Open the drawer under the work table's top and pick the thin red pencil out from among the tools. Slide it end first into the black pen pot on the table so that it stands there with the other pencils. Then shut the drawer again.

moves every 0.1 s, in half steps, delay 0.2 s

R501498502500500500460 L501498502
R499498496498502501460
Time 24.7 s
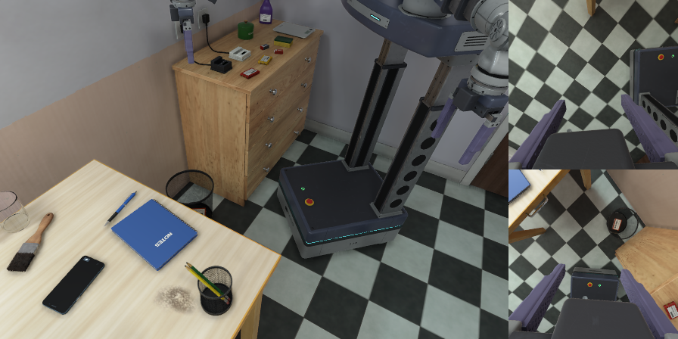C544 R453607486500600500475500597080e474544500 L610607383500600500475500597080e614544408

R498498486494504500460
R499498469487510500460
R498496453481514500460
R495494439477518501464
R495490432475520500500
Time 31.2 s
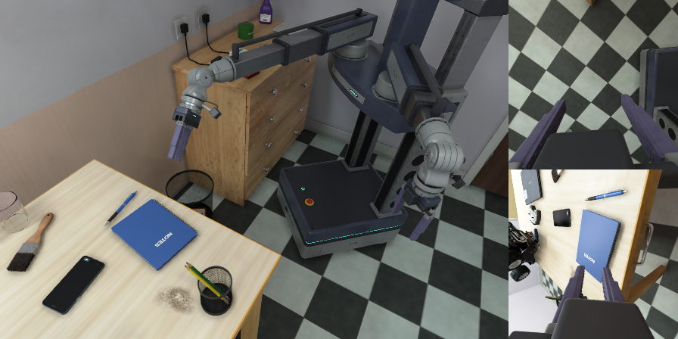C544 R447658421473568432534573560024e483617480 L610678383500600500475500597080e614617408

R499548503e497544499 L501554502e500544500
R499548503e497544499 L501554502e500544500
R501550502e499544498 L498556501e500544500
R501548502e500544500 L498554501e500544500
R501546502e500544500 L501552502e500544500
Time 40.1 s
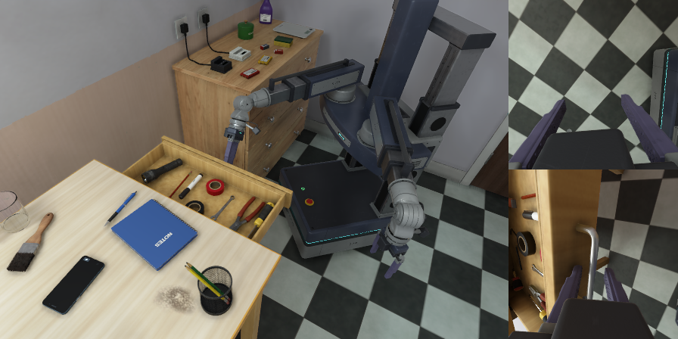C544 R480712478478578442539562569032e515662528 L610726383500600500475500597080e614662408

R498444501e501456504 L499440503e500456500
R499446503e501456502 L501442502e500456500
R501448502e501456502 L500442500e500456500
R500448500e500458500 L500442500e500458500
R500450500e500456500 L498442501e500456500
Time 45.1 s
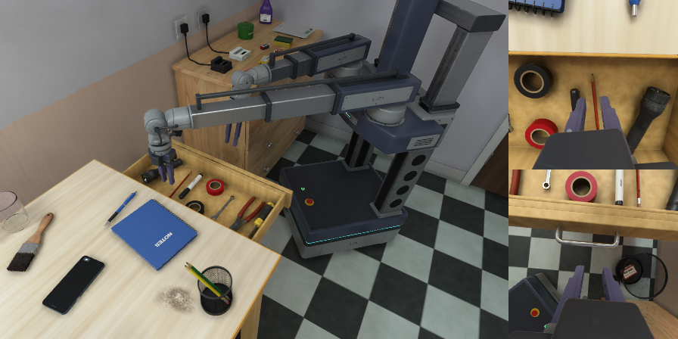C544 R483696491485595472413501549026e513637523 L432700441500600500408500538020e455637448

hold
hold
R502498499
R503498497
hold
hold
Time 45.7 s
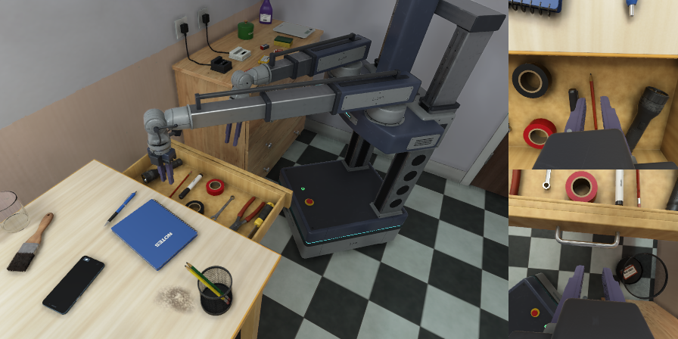C544 R483696491485595472413501549026e514637523 L432700440500600500408500539020e456637448

hold
R501502502 L501500502
R501514502e499516498 L501514502e499516503
R500532500e499532498 L500530500e498532501
R500546500e498542494 L500544500e500542500
R501554502e496544493 L500554500e500544500
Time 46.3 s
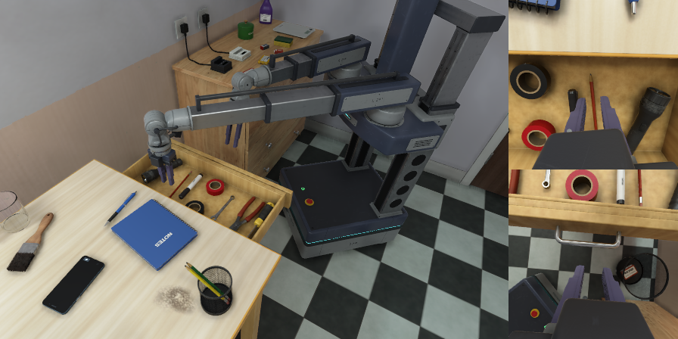C544 R483700491485595472413500549026e514640522 L432703441500600500408500539020e456640448

R501554502500500500500e496544495 L503554501e501544502
R500554500e498544494 L503554501e501544502
R502546499e502542499 L500548500e498542501
R503534501e506538506 L500536500e498538501
hold
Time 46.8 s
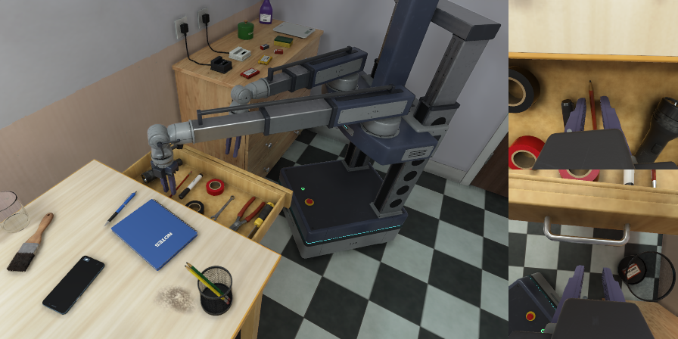C544 R483713491486595473413501549026e513653522 L432716440500600500408500539020e456653448

hold
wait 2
L500498500500500500480
hold
R500498500
hold
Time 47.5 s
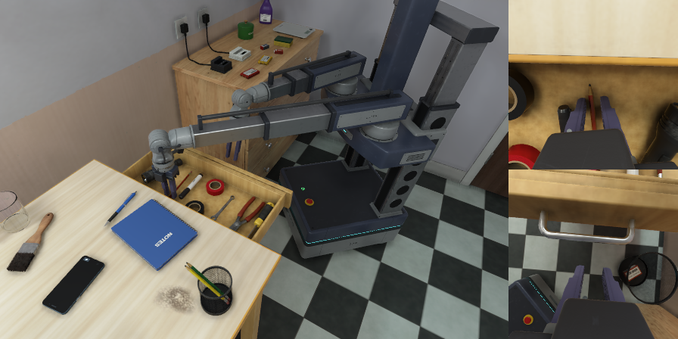C544 R483715491485595472413501549026e514655522 L432718440500600500408500539020e456655448

hold
hold
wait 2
R500496500 L501496502
R500488500e500490500 L501488502e499490503
R501472502e500474500 L501472502e498474501
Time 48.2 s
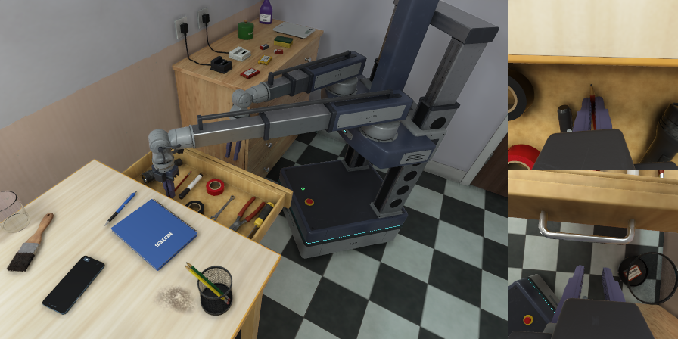C544 R483715491485595472413501549026e513655522 L432718440500600500408500539005e456655448

R501456502e503462501 L502456499e500462500
R500444500e504456505 L502444499e500456500
R502440499e506454506 L500438500e500454500
R503442501e506456505 L501440502e498456501
R501444502e503456501 L501442502e499456503
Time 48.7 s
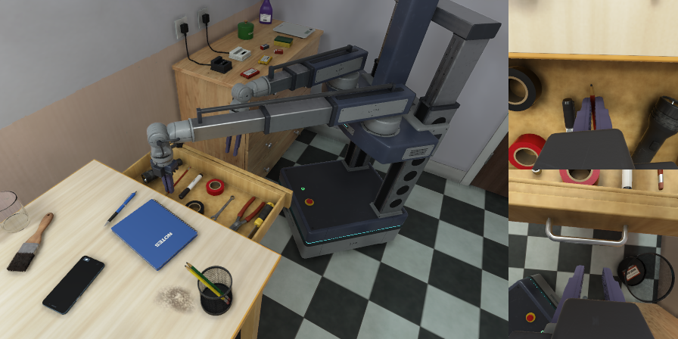C544 R483706491485595472413501549026e514645523 L432709440500600500408500539005e456645448

R500444500e501456502 L500440500e500456500
R500444500e503456501 L500440500e500456500
R503446501e502456499 L502442499e500456500
R503454501e499456496 L503452501e501456502
R502470499e498472494 L501468502e500472500
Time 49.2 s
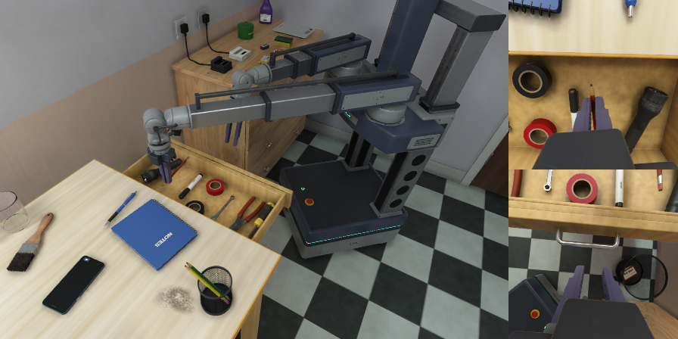C544 R483693491484595471413501549026e514633523 L432697440500600500408500539005e456633448

R500490500
L500500500
hold
hold
hold
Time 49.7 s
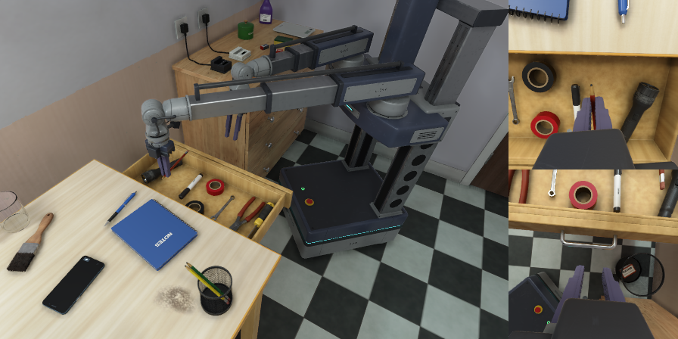C544 R483689491485595473413501549026e513629522 L432692440500600500408500539005e456629448

L508498491497502503500
L517496480492504507500
L528494462486508515500
L538492446479510521500
L545486437476510524500
L547480435474510525500
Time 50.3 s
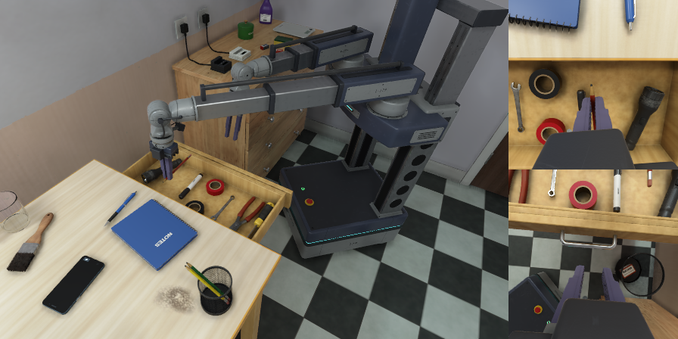C544 R483689491485595473413501549026e513629522 L436692434492599493410496543005e467629447

L545476436474512525500
L546470433474512525500
L545466436474512525500
L547462435474512523500
L545458437476512522500
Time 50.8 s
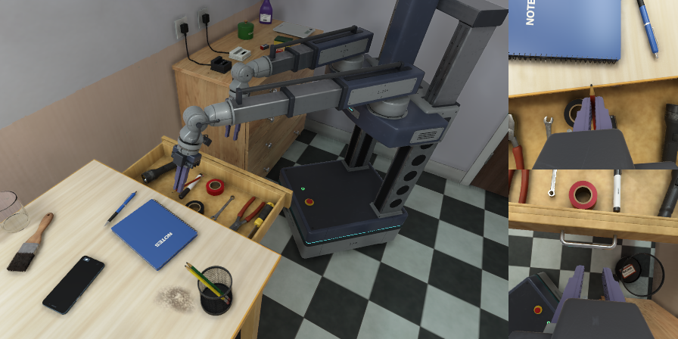C544 R483689491485595472413501549026e513629522 L448686416468590472417487554005e494629443

L545454437476512524500
L545450437476512524500
L547446435474512525500
L545442437474510525500
L546440439474510525500
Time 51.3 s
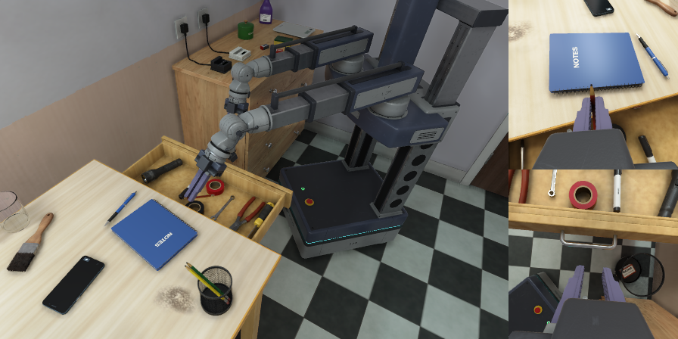C544 R483689491485595472413501549026e513629522 L460675399445572459428483567005e519629437

L543436436474512525500
L537432432474514525500
L526434431474514523500
L518434429474512523500
L513432427474514523500
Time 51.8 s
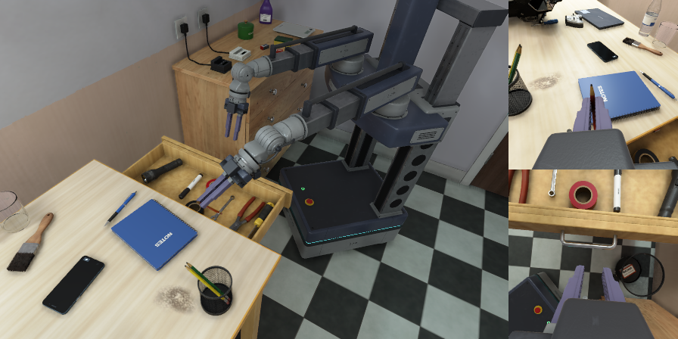C544 R483689491485595472413501549026e513629522 L472659380426547452440485578005e538629425

L511430423473514521500
L511430423473514521500
L511428423474514523500
L515436428477512520500
L520448431480510517500
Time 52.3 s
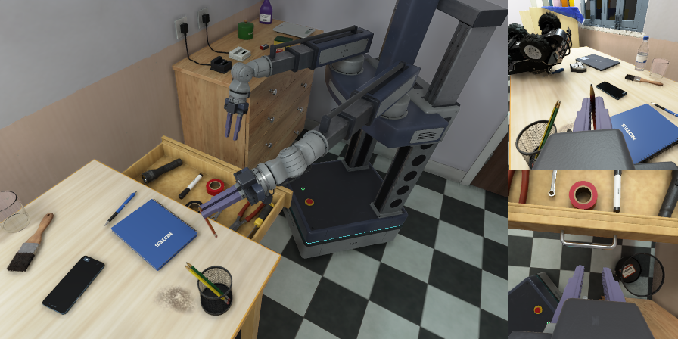C544 R483689491485595472413501549026e513629522 L475642359413519454453494588005e546629405

L524466438488506510500
L529482445495502504500
L523492459
L516496476
L507496489500500500500
